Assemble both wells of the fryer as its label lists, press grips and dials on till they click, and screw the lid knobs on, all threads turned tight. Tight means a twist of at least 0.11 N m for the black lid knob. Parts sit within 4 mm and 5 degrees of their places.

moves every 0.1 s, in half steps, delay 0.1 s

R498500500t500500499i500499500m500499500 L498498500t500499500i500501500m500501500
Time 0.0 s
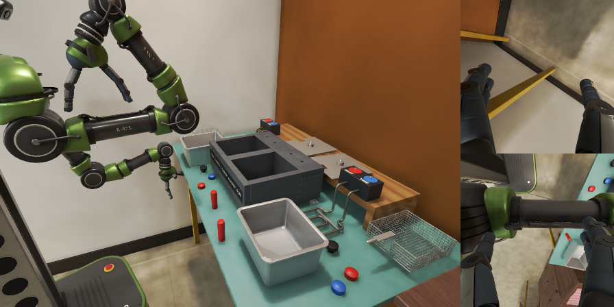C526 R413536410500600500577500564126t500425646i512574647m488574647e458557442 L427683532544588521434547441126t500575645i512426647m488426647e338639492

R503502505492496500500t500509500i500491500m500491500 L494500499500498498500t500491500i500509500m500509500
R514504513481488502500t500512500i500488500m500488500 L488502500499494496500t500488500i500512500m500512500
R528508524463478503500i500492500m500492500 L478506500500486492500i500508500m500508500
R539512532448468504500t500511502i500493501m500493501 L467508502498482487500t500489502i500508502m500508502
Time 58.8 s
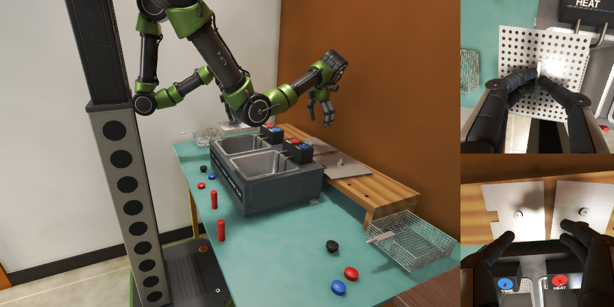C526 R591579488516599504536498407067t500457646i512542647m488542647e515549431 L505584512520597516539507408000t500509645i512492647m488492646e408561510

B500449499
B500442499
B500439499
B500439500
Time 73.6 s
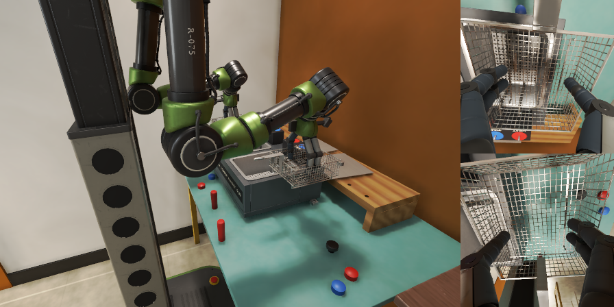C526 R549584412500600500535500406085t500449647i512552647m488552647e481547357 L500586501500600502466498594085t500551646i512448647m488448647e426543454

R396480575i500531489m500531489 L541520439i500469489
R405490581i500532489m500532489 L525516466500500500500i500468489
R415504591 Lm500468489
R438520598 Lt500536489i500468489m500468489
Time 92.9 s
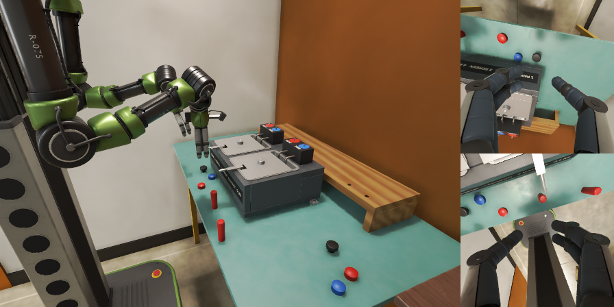C526 R475585435500600493517494402043t500469646i512529646m488530647e412547369 L450588494525597501461509592043t500531646i512471647m488471647e357545474

R502538498e500536500 L502536498e500536500
R500554498e500550500 L500554498e498550500
R498560500e498552500 L498560500e498552500
R496558499e498552500 L496558499e498552500
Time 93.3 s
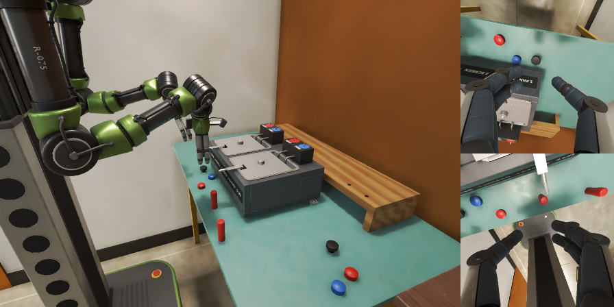C526 R475591435500600493517494402043t500469646i512529646m488530647e412551369 L450593494525597501461509592043t500531646i512471647m488471647e357550474

R496554499e500552500 L496554499e498552500
R498550500e500552500 L498550500e500552500
R500550500e500552500 L500550500e502552500
R500546500e502552500 L500546500e502552500
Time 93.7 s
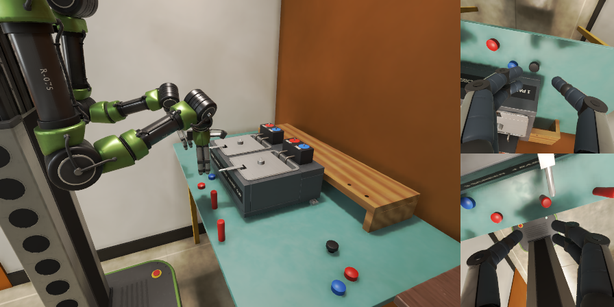C526 R475601435500600493517493402043t500469646i512529646m488530647e412561369 L450603494525597501461509592043t500531646i512471647m488471647e357559474

R498536498e502552502 L498538498e502552500
R498520498e502536502 Le502536500
hold
R498500500
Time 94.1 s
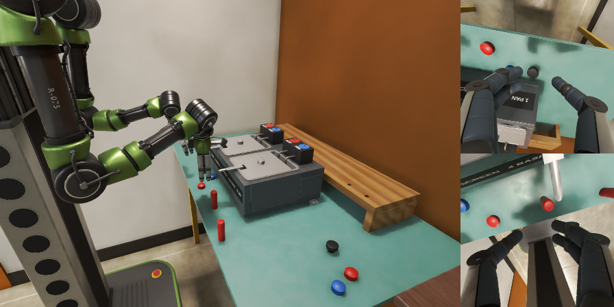C526 R475608435500600493517494402043t500469646i512529646m488530647e412569369 L450610494525597501461509592043t500531646i512471647m488471647e357567474

L498500500
hold
hold
R507492477500504500500 L513512488504504493500
R518486451500510500500 L529528477507506483500
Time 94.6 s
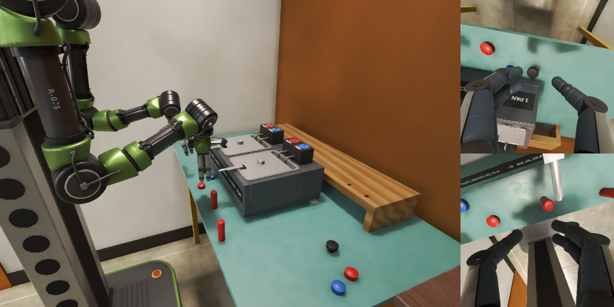C526 R475608435500600493517494402043t500469646i512529646m488530647e413569369 L450611494525597501461509592043t500531646i512471647m488471647e358568474

R535480417500516498500 L550548461514512472500
R551478398500520498500 L565560452519514465500
R565484388500522498500 L574568445520516461500
R579492389500524498500 L576568446520516461500
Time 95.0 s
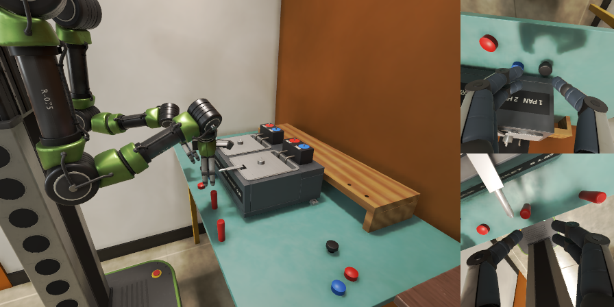C526 R480605424500600494509494401043t500469646i512529646m488530647e410569368 L458617489538592506467507594043t500531646i512471647m488471647e357567476

R590502395500524498500 L566560456516514469500
R597510401500524498500 L549546469512510478500
R602516404500524500500 L528528483507506487500
R604518406500522500500 L512512492
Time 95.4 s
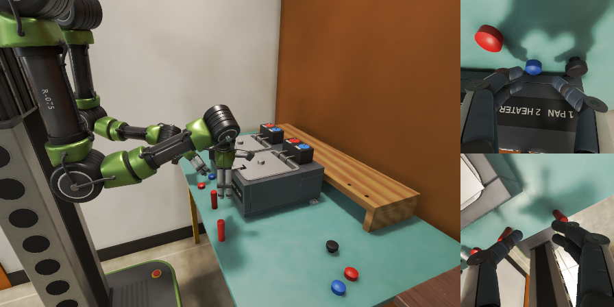C526 R497605403499600495493495400043t500469646i512529646m488530647e413570371 L471628481556582512476502597043t500531646i512471647m488471647e361568479

R604518408500522498500
R603520410498522498500
R603524410498524498500
R603528412498524498500
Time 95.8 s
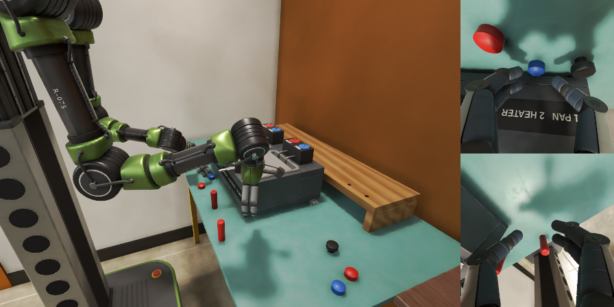C526 R515609387498600496479496402043t500469646i512529646m488530647e426569371 L472629480558581512477502597043t500531646i512471647m488471647e362568479

R603534412500524498500
R602536414500524498500
R602538414500524498500
R600538414500524498500
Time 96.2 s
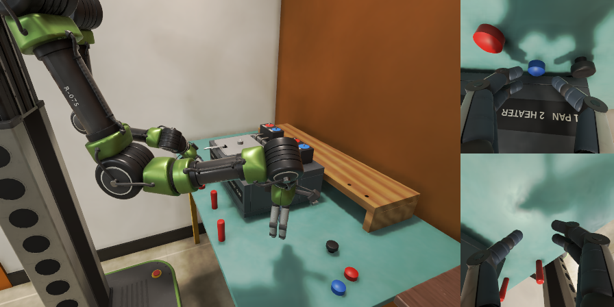C526 R534615372498600497465496406043t500469646i512529646m488530647e441566368 L472629480558581512477502597043t500531646i512471647m488471647e361568479

R600538414500524498500
R600538416498522498500
R597536421498522498500
R588534427498520498500
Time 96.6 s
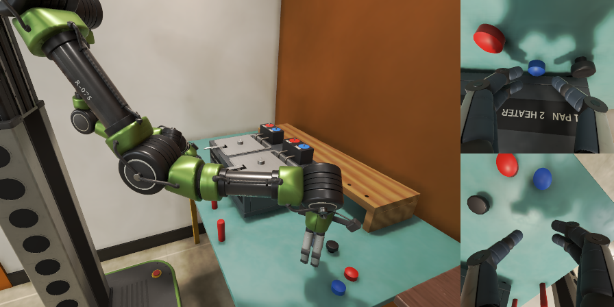C526 R549621359498600498454497411043t500469646i512529646m488530647e458559362 L472629480558581512477502597043t500531646i512471647m488471647e361568479

R568530444500516498500
R544526462500510498500
R522516482500506498500
hold
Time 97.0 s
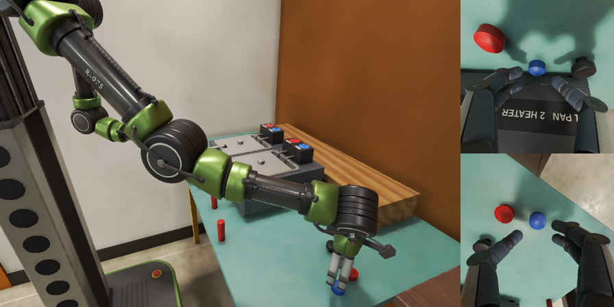C526 R563628348497600498445497416043t500469646i512529646m488530647e473548356 L472629480557581512477502597043t500531646i512471647m488471647e361568479

hold
R498496502498500498500
hold
hold
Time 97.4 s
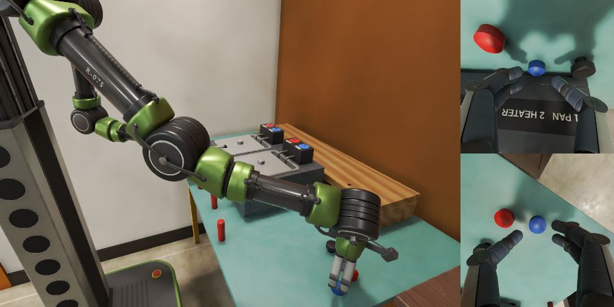C526 R563628347498600498444497417043t500469646i512529646m488530647e474547355 L472629480558581512477502597043t500531646i512471647m488471647e361568479

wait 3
R497498504 L497500504
R499498504
L499500504
hold
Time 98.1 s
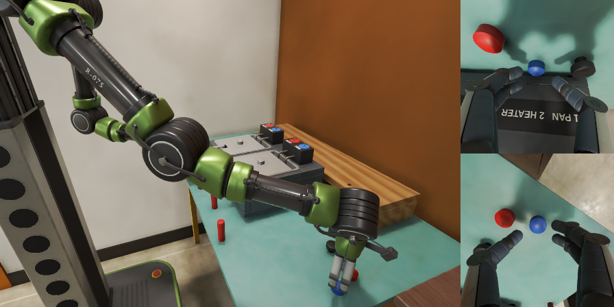C526 R563628347499600498444497417043t500469646i512529646m488530647e474547355 L472629481558581512477502597043t500531646i512471647m488471647e361568479

hold
hold
R496514499 L506512503
R496530499t500505500i500496500m500495500 L515526505500498498500t500495500i500505500m500504500
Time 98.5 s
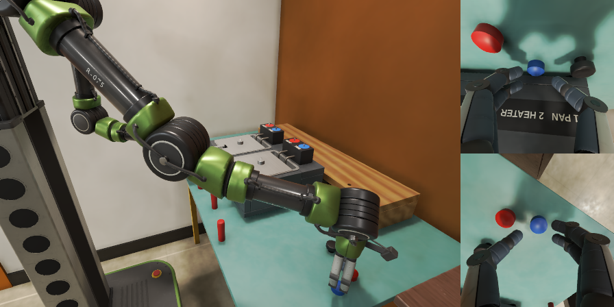C526 R564628348499600498444497417043t500469646i512529646m488530647e474547355 L472630481557581512477502597043t500531646i512471647m488471647e361568479

R496538499 L522532504i500506500m500505500
R498534500t500506500i500496500m500495500 L520530504t500494500i500506500m500505500
Rt500506500i500496500m500495500 Lt500494500i500506500m500505500
R496508501t500506500i500496501m500495500 L500508502t500494500i500506500m500505500
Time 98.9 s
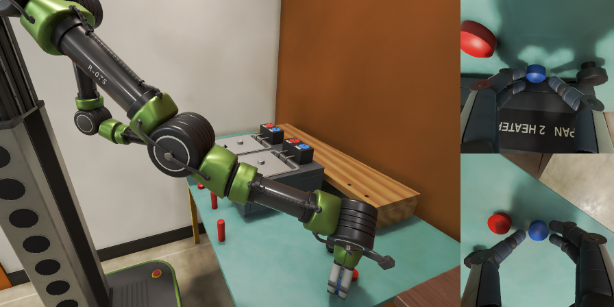C526 R564634347498600498444497417034t500474646i512525646m488525647e477545355 L475634481558581513476502597033t500526646i512476647m488475647e365569477

Rt500506500i500496501m500495500 L479502504t500494500i500505500m500505500
Rt500506500i500495500m500495500 L460502506t500499500i500501500m500505500
Rt500500499i500494500m500499500 L446504508m500505500
Rt500502499i500498499m500498499 L442504507m500505500
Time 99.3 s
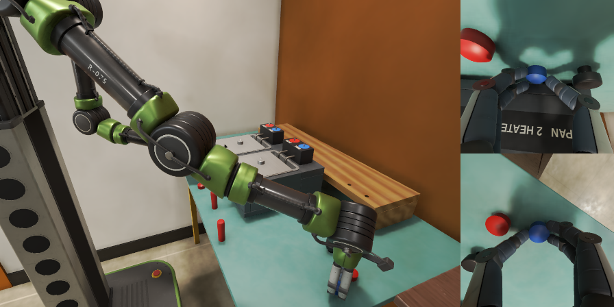C526 R563635347499600498444497417025t500480646i512521647m488522647e478544354 L473635482558580512476502597025t500522646i512478647m488481647e364569478

Rt500509497i500494498m500493498 L442504507m500505500
Rt500516494i500491496m500489496 L444502505m500505500
Rt500515495i500491497 L458502504m500505500
Rt500513496 Lt500502500i500499500m500491500
